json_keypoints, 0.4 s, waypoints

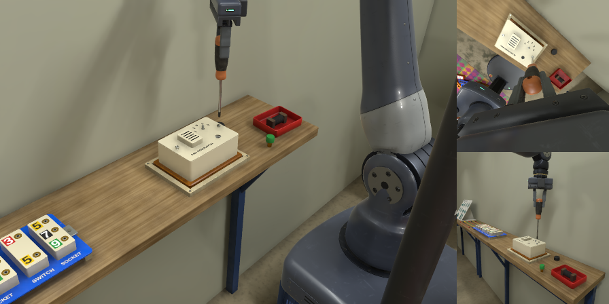R 541 3 279, 1 0 -100, 87 -49 0, 31. Base. Camera -242 671 720, 61 -55 -57, -64 -76 4
{"arm": {"points": [540.6, 2.0, 399.2, 519.4, 15.2, 279.1, 563.5, -10.0, 279.3]}, "base": [0.0, 0.0, 0.000]}

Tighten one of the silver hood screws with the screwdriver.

{"arm": {"points": [540.8, 3.1, 402.2, 521.7, -4.2, 282.1, 560.8, 10.1, 282.2]}, "base": [0.8, 0.1, 0.000]}
